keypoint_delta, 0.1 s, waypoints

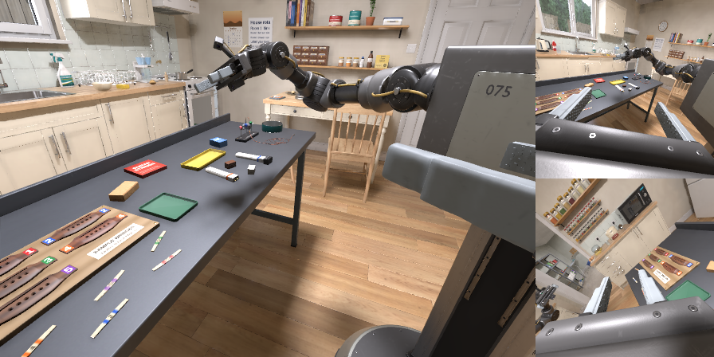R -149 70 663, -50 21 -84, -72 45 54, 48. L 134 59 150, -37 7 92, 93 9 37, 110. Camera 401, 1 44 90, 100 -2 0

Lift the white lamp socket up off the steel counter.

R448541525574513491562519463 L500500500
